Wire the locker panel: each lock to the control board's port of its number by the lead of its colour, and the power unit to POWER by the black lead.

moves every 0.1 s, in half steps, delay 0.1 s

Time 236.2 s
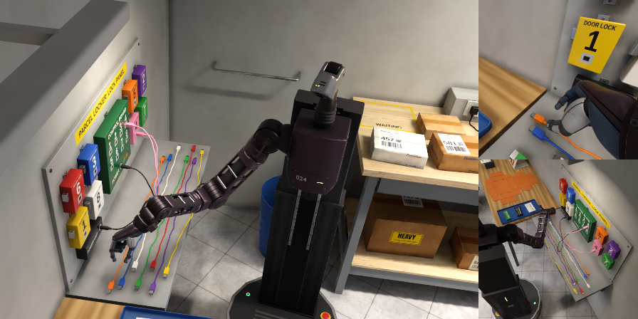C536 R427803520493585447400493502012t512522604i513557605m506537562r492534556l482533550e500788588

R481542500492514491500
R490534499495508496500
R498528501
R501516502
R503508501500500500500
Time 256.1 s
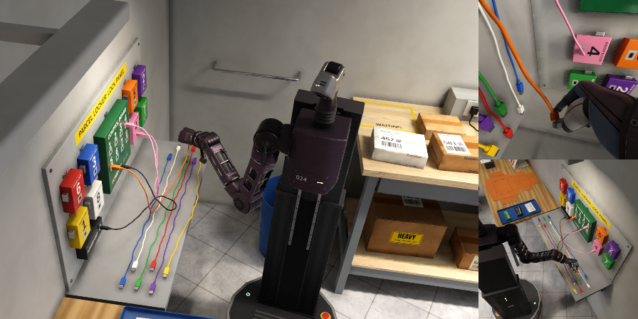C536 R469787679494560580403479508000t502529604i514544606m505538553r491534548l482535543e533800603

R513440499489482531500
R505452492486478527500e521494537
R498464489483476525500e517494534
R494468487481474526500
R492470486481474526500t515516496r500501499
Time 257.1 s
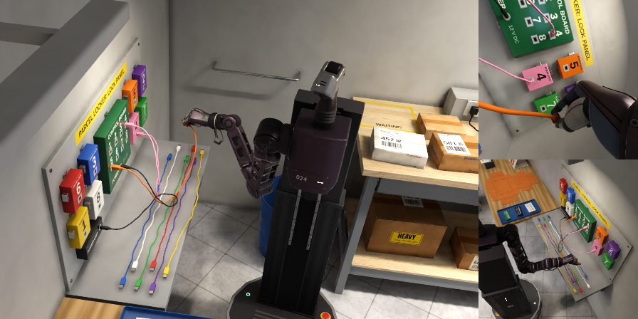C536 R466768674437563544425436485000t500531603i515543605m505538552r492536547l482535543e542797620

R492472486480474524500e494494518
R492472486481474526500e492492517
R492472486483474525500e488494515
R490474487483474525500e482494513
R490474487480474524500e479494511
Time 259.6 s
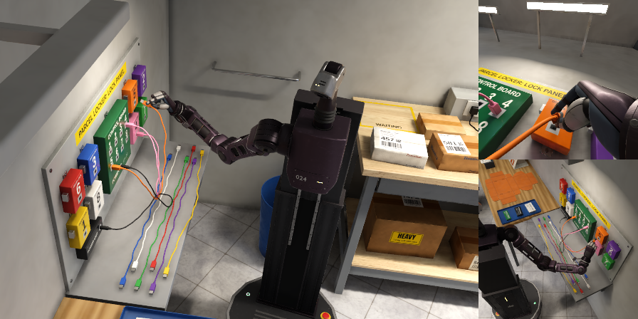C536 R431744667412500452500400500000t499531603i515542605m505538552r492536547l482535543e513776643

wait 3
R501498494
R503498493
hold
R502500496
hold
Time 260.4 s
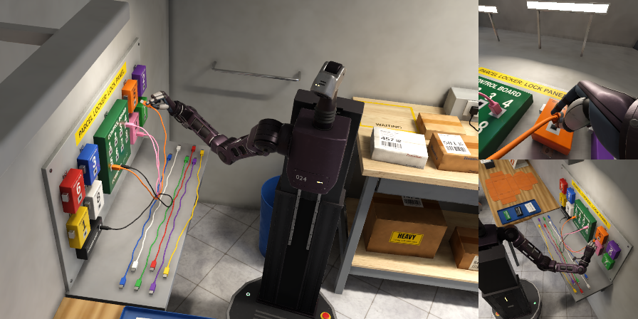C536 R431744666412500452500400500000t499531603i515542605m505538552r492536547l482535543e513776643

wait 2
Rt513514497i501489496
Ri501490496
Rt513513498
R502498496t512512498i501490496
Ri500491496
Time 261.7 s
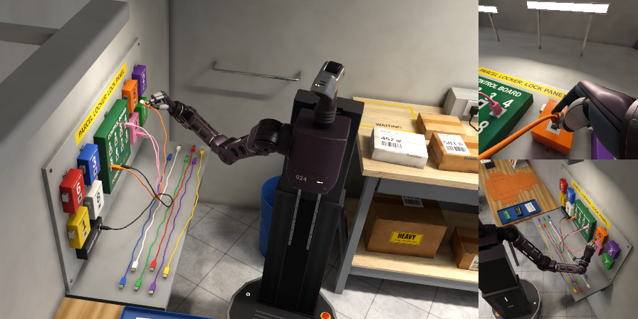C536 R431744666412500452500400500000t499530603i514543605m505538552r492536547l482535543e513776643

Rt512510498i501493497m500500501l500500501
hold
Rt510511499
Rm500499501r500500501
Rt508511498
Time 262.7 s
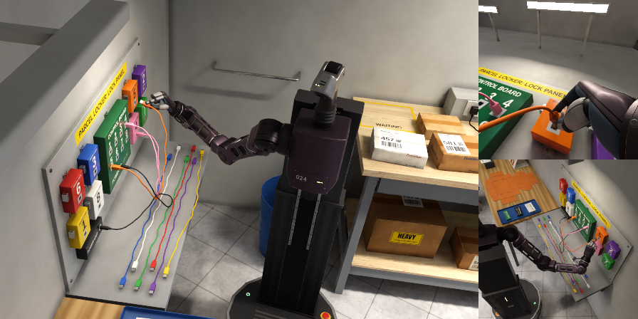C536 R431744666412500452500400500000t502528604i514545606m505537555r492536549l481535544e513776643

hold
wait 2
Rt508511498i501493497r500500501
Rm500500501l501499501
hold
Rt508511498
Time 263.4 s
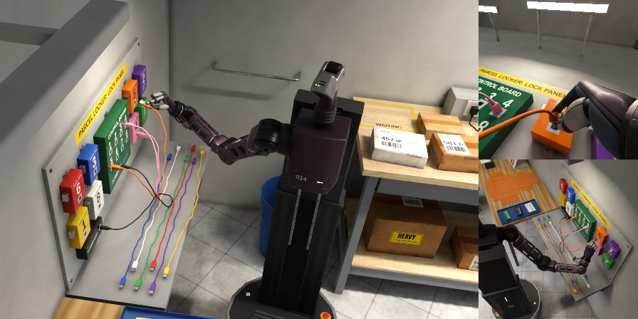C536 R431744666412500452500400500001t502527604i514543605m505537556r492536550l482534545e513776643

hold
hold
hold
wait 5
R501498497496498498500
R501498497492496495500
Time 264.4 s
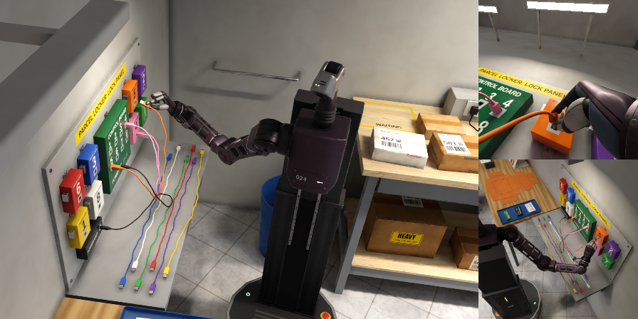C536 R431744666412500452500400500001t502526604i514542605m505537556r492536550l482534545e513776643

R499496498486494492500
R499496498482492490500
R499496498475490487500
R498494501472490485500
R497494502471488483500
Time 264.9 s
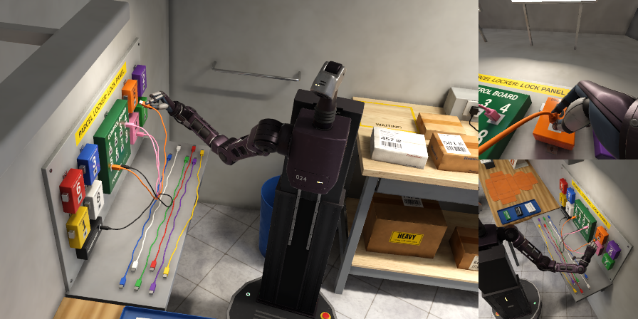C536 R430744667416499446491402516001t502526604i514542605m505537556r492536550l482534545e514777643

R496494500472488485500
R497496499472488485500
R497496499472490485500
R497496499472490485500
R497496499475490487500
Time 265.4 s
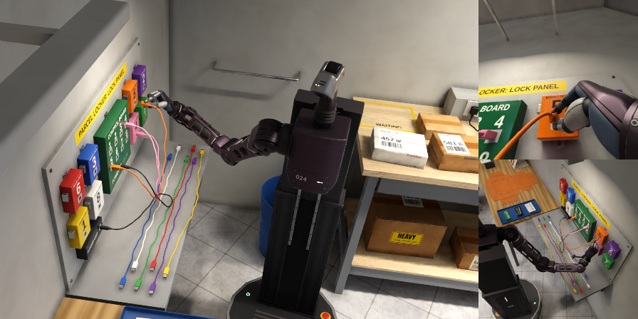C536 R429743667421496438474412539001t502526604i514542605m505537556r492536550l482534545e516777643

R497498499482492490500
R499498498490496495500
R501498497496498498500
R501498497499500498500
hold
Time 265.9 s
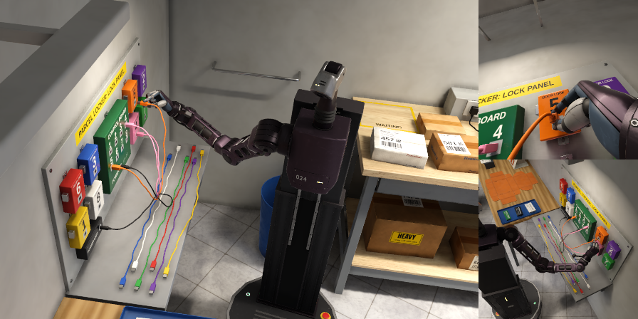C536 R428742668424493435467419548001t502526604i514542605m505537556r492536550l482534545e517777644

hold
hold
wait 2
R496498498501500497500
R492496498501500494500
R487496498
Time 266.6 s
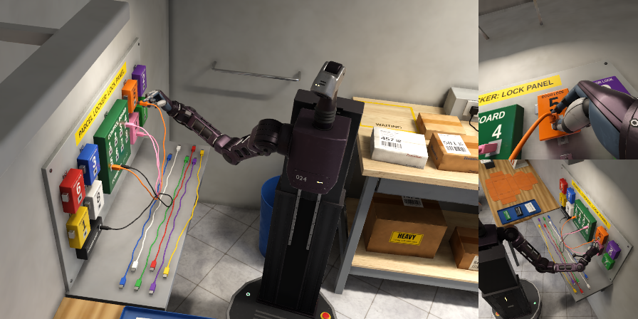C536 R427742668424495435465419548001t502526604i514542605m505537556r492536550l482534545e517776645

R486498497
R488500496
R492498495
R496498498
hold
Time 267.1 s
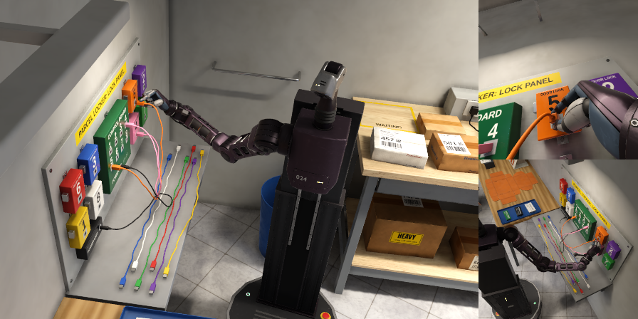C536 R425742668424495435465419547001t502526604i514542605m505537556r492536550l482534545e515775645

hold
hold
R500500496507502503500t507515497i501494498m500500499r500500499l500500499
R500500496514504508500t507517496i502492497m500500498l500501499
R500500496522508512500r500500498l500501498
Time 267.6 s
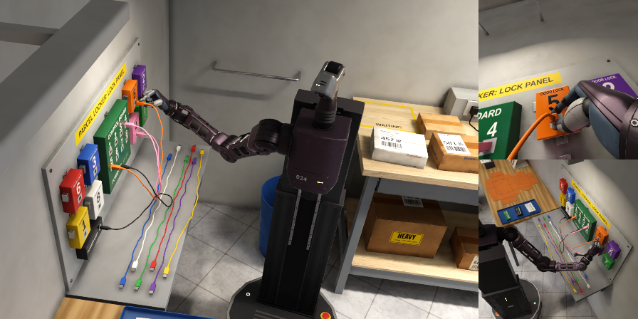C536 R424743668423496436467417544001t502526604i515542605m505537555r492536549l482534545e514775645

R500500496527510516500m500501498
R500500496530512519500t506517496i500493497
R500502496530512519500r500501499
R500502496532512518500
R498504497532512518500
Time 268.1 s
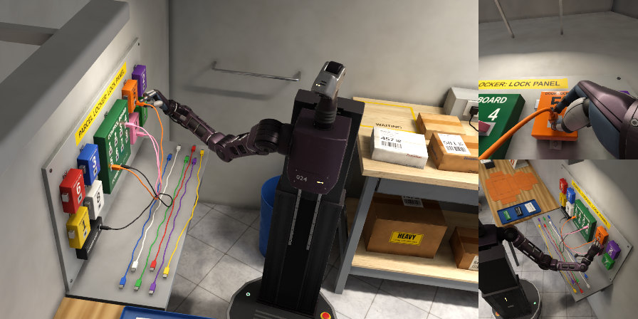C536 R425743668418500443484404524003t504525605i515542605m505538553r492536547l482535543e510773644

R497504495533512519500
R497506495530512519500
R495506496526510515500
R496504498521508511500i501489496
hold
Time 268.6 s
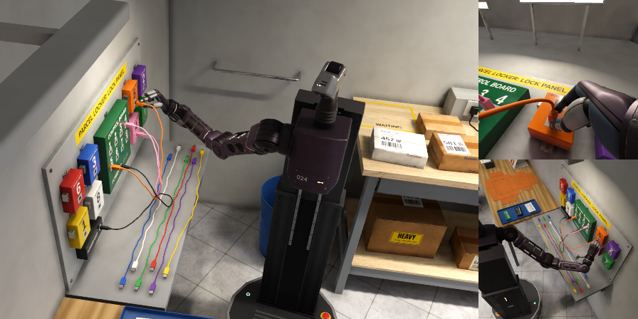C536 R425743668413500451499400502004t507525606i514545606m505538553r492536547l482535543e506770644

R493504497
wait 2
R496502498t500509498i501494498
R501502497t500499500i500500501
R507502496t500498500i500502501
R513502494t500496499i499504500e517510501
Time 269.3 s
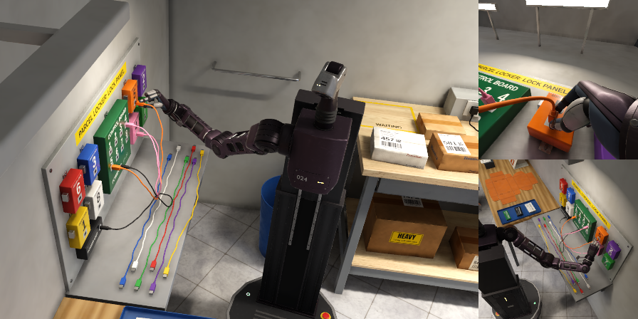C536 R425744668413500451500400500006t507524606i514546606m505538553r492536547l482535543e507771644

R520502495t502492499i499510499m500499502r500500501l500500501e520514502
R526500493t503496499i499512497m500497504r500500503l500499503e521514499
R520498495t504500500i500509498m500499503r500499504e512510500
Rt503503500i500503500m500500506r500498506l500499504
Ri500499501
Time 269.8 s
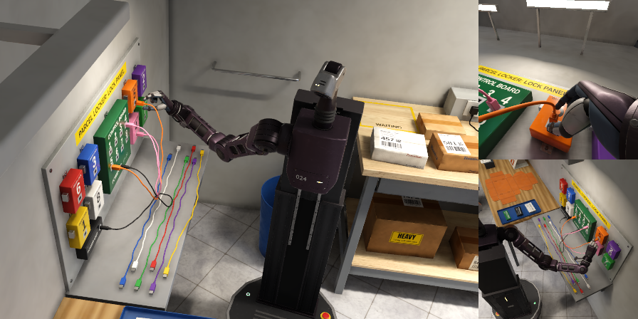C536 R429744667412500452500400500016t511519605i513559604m505536557r492536551l482534546e511774644

Ri500498501m500500505r500499503l500500502
Ri500498500m500500502r500499502l501499502
Rt501501500m500500501
Rl500500501
R502500496t501504499i500497499
R503502498t501511497i501490497m500500499r500501499l500500499
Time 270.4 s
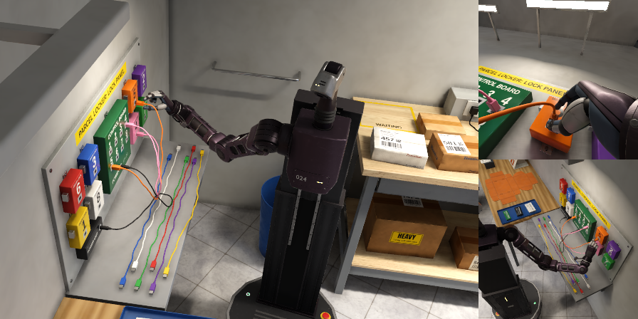C536 R429744667413500452500400500011t513523605i513556605m505536562r492533556l482533550e511774644

R505500497t500505500i500496500m500500501r500501500l500500501
hold
R502498496t500500501i500501502l500500501
Rt500503501i500497501
Rt500504500i501496500
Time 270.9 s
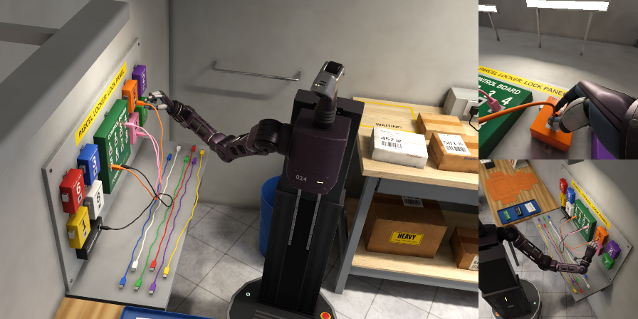C536 R429744667413500452500400500003t513529605i513552606m506536563r492534555l482533550e511774644

Rt500505500i501494500
Rt500501500i501494500
Rt500503499i500498499
Rt500512495i501490495m500500498r500500499l501500499
Rt502522491i503482491m500500497r500500497l501500498
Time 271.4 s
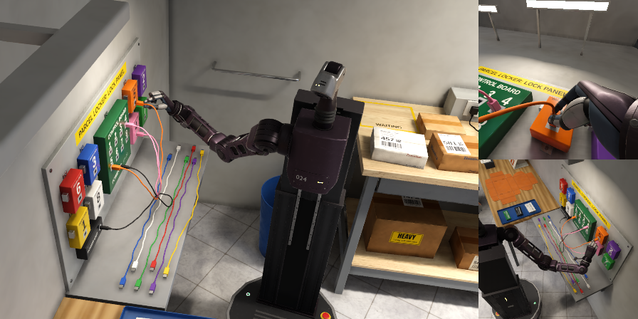C536 R429744667413500452500400500000t513531605i514547605m506536562r492534555l482533550e511774644

Rt503526488i505477488
Rm500500497l500500498
R501498497m500500497r500500498l500500498
R497496499r500500498
R491494501m500500497r499500498l500500498
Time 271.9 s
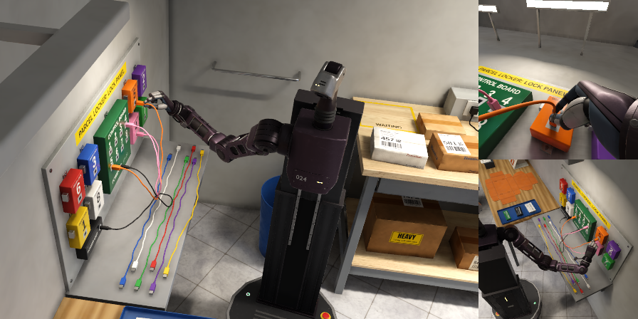C536 R429744667413500451500400500000t513533604i514547605m506536558r492534552l482533547e511774644

R484494501
R477496500m500500497r500500498l500501498
R473498498
R470500497
R468504498m500501498r500501498l500501498
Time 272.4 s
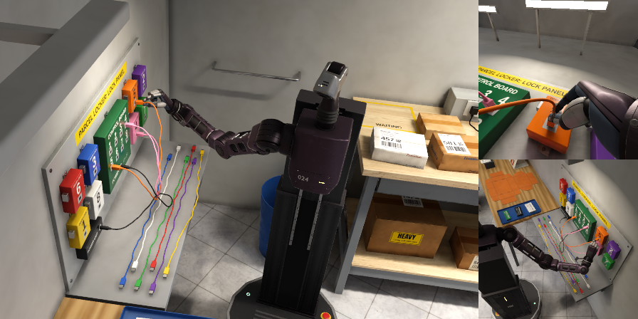C536 R428743669413500451500400500000t515532605i514545604m506537554r492534549l482534545e508771645

R467508497
R467510497
hold
Rr499501499
hold
hold
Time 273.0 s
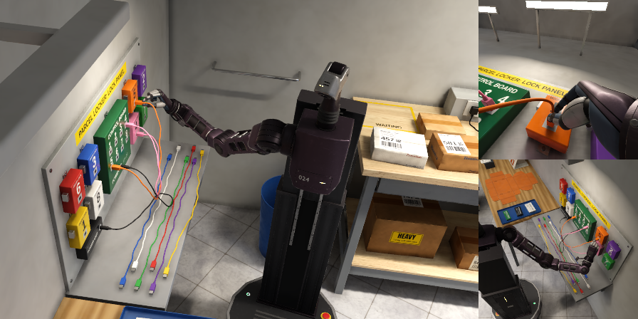C536 R427743669413499451501400500000t516531605i514545604m506538553r491536547l482535543e507769645

R479506497t500524489i504481491
R487504498t499514494i502491496m500499503r500499503l501499502
R504502502t497498499i500505500m500499504l501499504
R524500509t496491500i498511501m500499508r500498507l501499506
R548496513t497489500i498512501m500500504l500499505
R568492512t499492500i499508501r500500503
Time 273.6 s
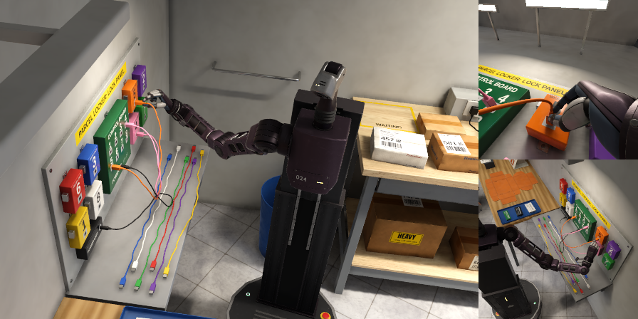C536 R429744670413501452499400500005t513527604i513552605m506536559r491534552l482533548e512773646

R571490496503496498500i500503500m500500502r500500502
R562490475506494491500
R551486449510488486500i500499500
R546482427512484481500m499500502e564516505
R542478408514480477500e567508510
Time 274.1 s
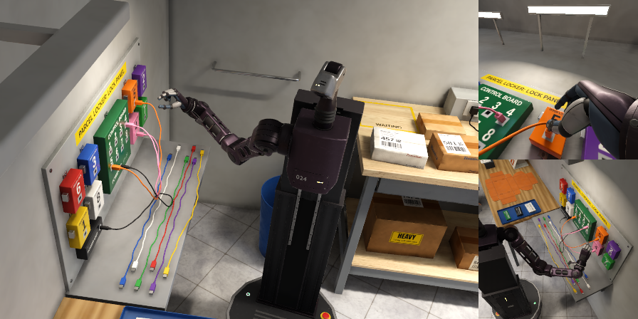C536 R445742665416509447492400494012t513522604i513557605m506536561r491534555l482533550e527779646

R540476397517478475500
R538476394517478475500
R535476393518478472500
R534478392518478472500
R534484392516480473500e520478521
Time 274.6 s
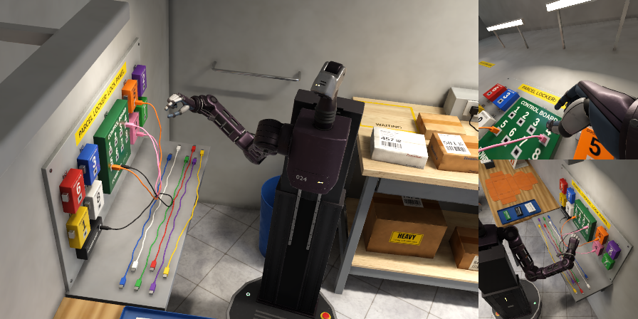C536 R455737639432537436472407477012t513522604i513557605m505536563r491534555l482533550e542776651

R530498394514482473500e512488511
R524514398511488472500e503500501
R519532401507492474500e506506494
R514548404506496475500e513506494
R512558405506500475500e517500497
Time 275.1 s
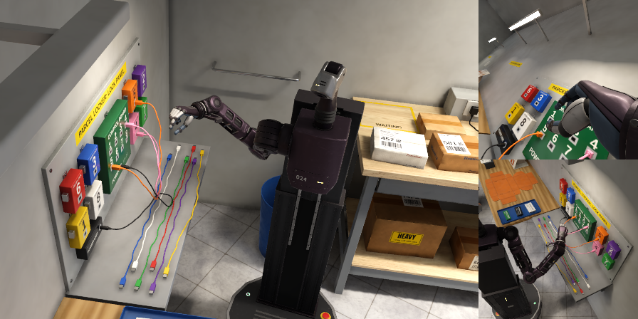C536 R462741612451557434454419464012t513522604i513557605m505536563r491534555l482533550e545775652

R511562408505502474500e511500498
R512562405505500474500e501502497
R510564407505500474500e488510491
R510564407506502475500e477520482
R508564408506502475500e467524478
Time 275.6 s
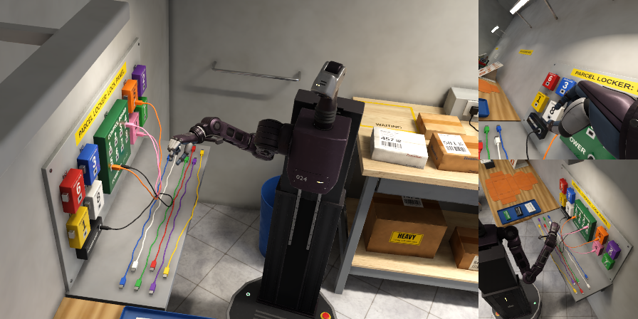C536 R465758589466570437436434461012t513522604i513557605m505536563r491534555l482533550e544778649

R508562408506502472500e462532465
R508562408506502472500
R508564408506502475500
R508564408506502475500
R510564407505502474500e464538435
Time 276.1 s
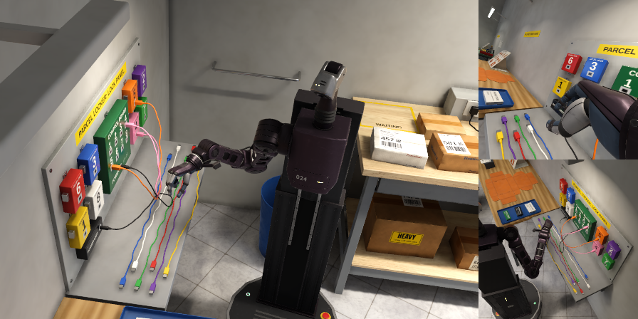C536 R467775565482579441422452459012t513522604i513557605m505536563r491534555l482533550e535789635

R510564407506502472500e463528441
R509564409506502475500e463522445
R508564410506502475500e471522435
R505564410506502475500
R502560412506504475500
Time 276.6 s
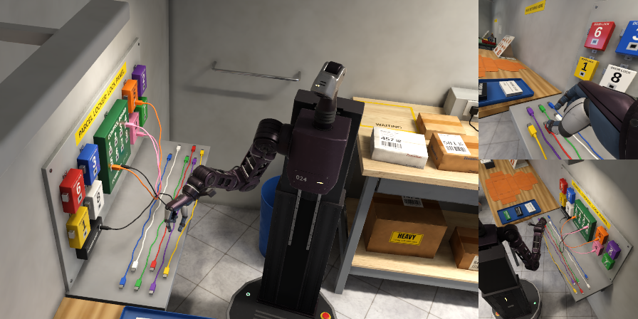C536 R470792541501583445413474459012t513522604i513557605m505536563r491534555l482533550e527796618

R487552426505510478500
R465542444503516482500
R440528464502524485500
R419516480504532488500
R407508490504536491500
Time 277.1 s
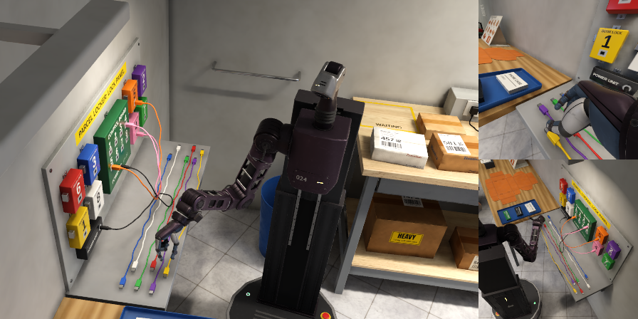C536 R461803526509584446405491471012t513522604i513557605m505536563r491534555l482533550e521798598

R400504494503538493500
R405506498503536493500
R415512499504534495500
R433520499502526496500
R453526501502518499500
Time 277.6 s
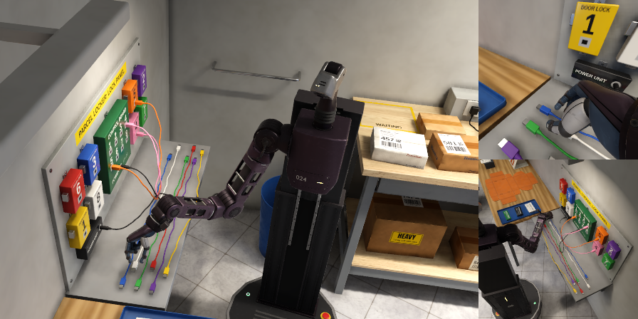C536 R437807524499585448400499501012t513522604i513557605m505536563r491534555l482533550e511794584

R475526501502510499500
R491524501
R500516500501502502500
R503508501
hold
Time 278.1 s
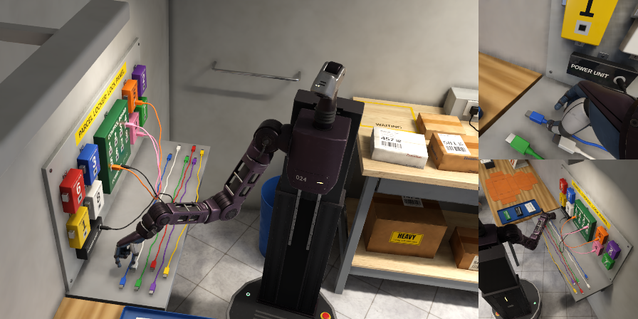C536 R432813524496586449400500508012t513522604i513557605m505536563r491534555l482533550e511793583

hold
hold
hold
R501498502
R502498503
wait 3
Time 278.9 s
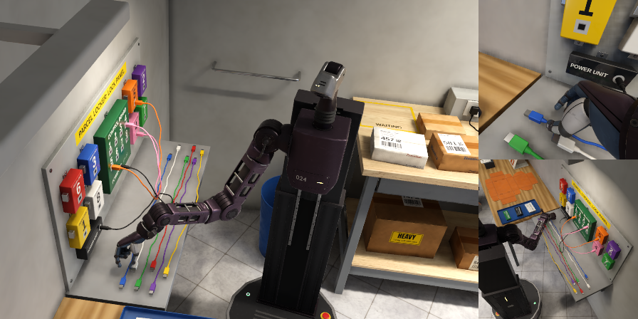C536 R432813525496586449400500508012t513522604i513557605m505536563r491534555l482533550e511793583

R502506492
R502512485
R500520474499502498500
R498524471
R499528475
R501526483
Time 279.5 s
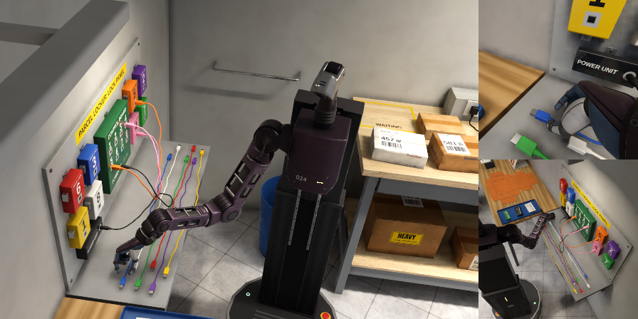C536 R431817520496586449400501509012t513522604i513557605m505536563r491534555l482533550e511793579

R501520490
R501512494
R503506498
Ri500499500
R502502499t500505499i500494498m500500499r500500499
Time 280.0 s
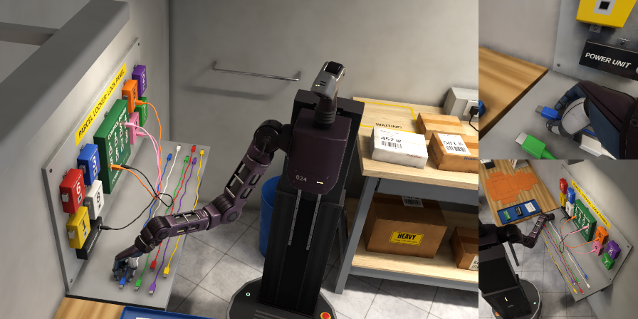C536 R431821518496586449400500509012t513522604i513557605m505536563r491534555l482533550e511792578

Rt500510498i501489497m500500497r500500497l501500498
Rt501512497i502488496
Rt500510498m500500497l501500498
Ri501492498m500500497r500500498l501500498
Rt500507498i501494499r500500498
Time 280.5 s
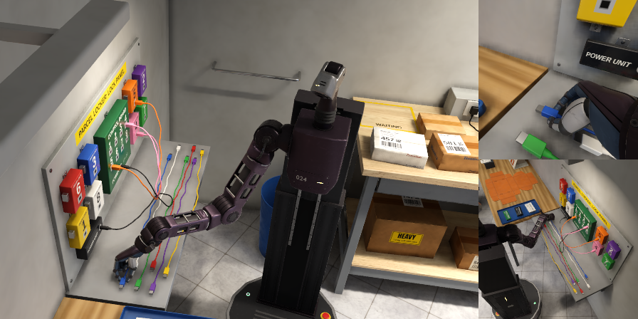C536 R431821518496586449400501509004t514527603i514550603m505536559r491533552l482533548e511792577

Rt500509498i501492498m500500497r500500498l500500498
Rr500500498l500500498
R502492499t500510497i501490497m500500497r500500498
R502482499t500511497i501489497r500501498l500501498
R503464501t500509497i500491497m500501498
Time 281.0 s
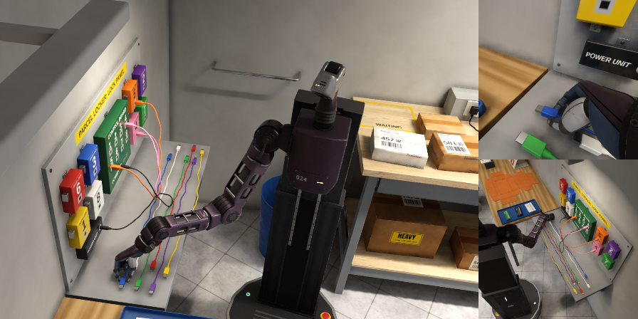C536 R431820518496586449400501509003t513528604i514550604m505536555r492533549l482533545e511792577

R506452501500500504500t500504499i500495499r500501499
R514440503504502510500t500503499i500496499r500501499l500501500
R519436504505504516500m500500501r500501500
R529434508508506524500t501504499i501495498
R535434511510508531500t501506499i501494498e528516511
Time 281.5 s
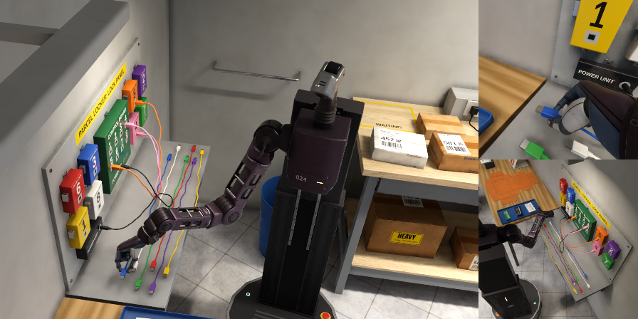C536 R433807519488586451401492510005t513527604i513551605m505537554r492535548l482535544e514794577

R538438512512508535500t501508498i501493498m500501500r500501499e533516512
R538438512513508536500t501509497i501492497m500501499l500500499
R541440512513508536500t501510497i502490497
R541440512512508538500t501511497i502488496
R539442513511508536500i502489496
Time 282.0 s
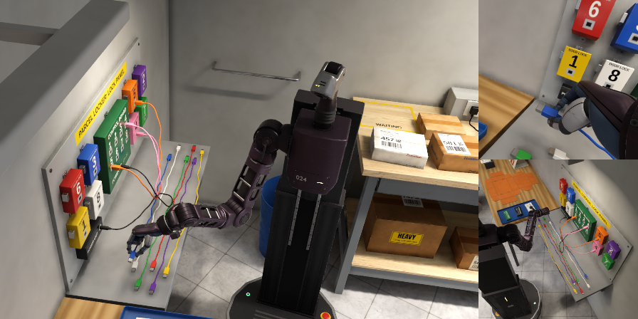C536 R442791522458583463409460515004t514527604i514550605m505538553r492536547l482535543e524797579

R537440514511510533500t501512497i502488496
R533438522509514530500t501512496
R527432532507520526500e514502496
R520428544503526520500
R517424553498532513500
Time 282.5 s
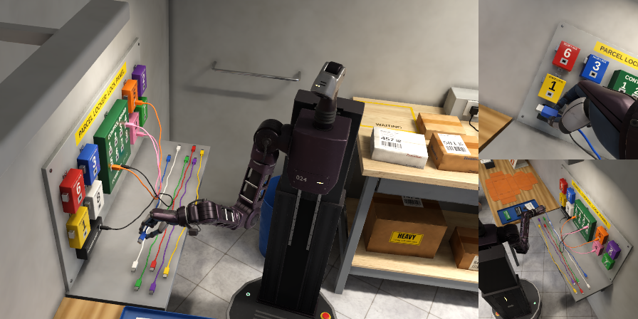C536 R449774529433570476426437522004t514528604i514550605m505538553r492536547l482535543e529798578

R514422560495536508500e520488441
R511418564493538507500e523480424
R510420565493540507500e508476426
R511418566495540508500e494470430
R509418567494540506500e482466433
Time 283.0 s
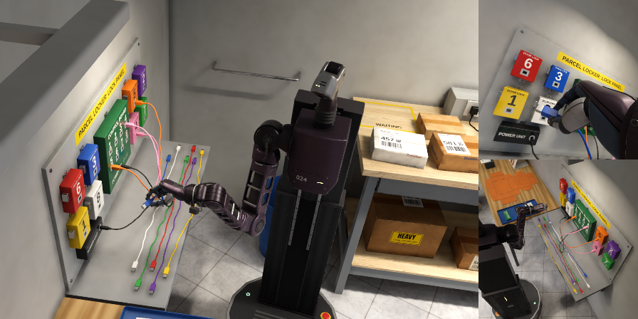C536 R452753546424564497442433546004t514528604i514550605m505538553r492536547l482535543e532793562

R509418567494540506500e477458432
R508418566494540506500e476452428
R510418565494540509500e480442423
R510418565494538509500e478434427
R510418565495538508500e476426430
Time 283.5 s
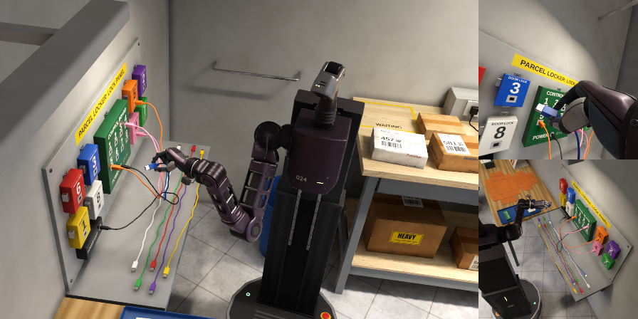C536 R453732564423560520466434567004t514528604i514550605m505538553r492536547l482535543e526779543

R508418566495538508500e459426445
R508420566494538506500
R506426567493538507500
R503436566490536506500
R498464565485530502500t502511496i501487495
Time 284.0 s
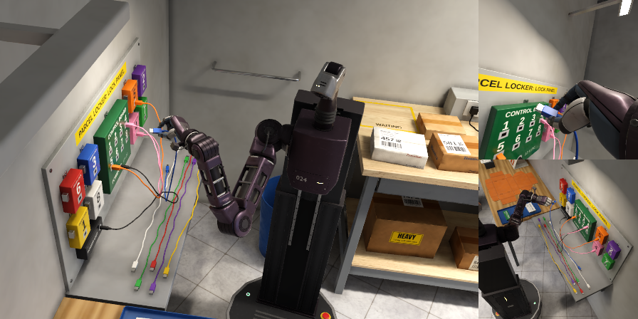C536 R455712582430558542494437578004t514528604i514550605m505538553r492536547l482535543e512761533

R493490561481522500500e460456497
R495500538488512500500e482474497
hold
R503500501500502500500t500507498i501492497m500500499
Rt500504499i501495499m501500500
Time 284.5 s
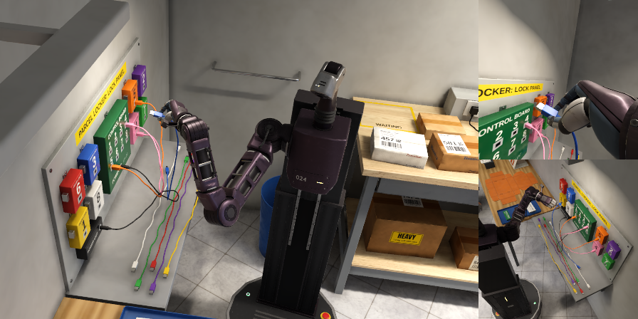C536 R453709592436563545505445583004t515527604i513550605m505538553r492536547l482535543e507755533

Rm500500501r500500501l501500501
R498510508494500499500
R487536532482504497500t499505499m500499502e493486497
R475560551469506496500e492470491
R469576560462506493500m500500501l500500501e484468493
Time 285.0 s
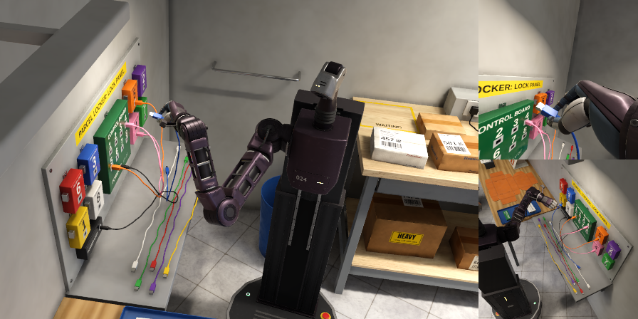C536 R451715595438567541506452588005t515526604i513550605m506537554r492536548l482535544e506752532

R469582560461506491500t500507498i501493497e475464501
R470584561461506491500t500509498i501491497m500501499l500500499e469454503
R469582560462506493500t500510497i501491497r500500499e461452510
R467578556465506493500t501512496i502490496m500500499e458442512
R463570551468504494500t501512496i502488495m500500499e451444523
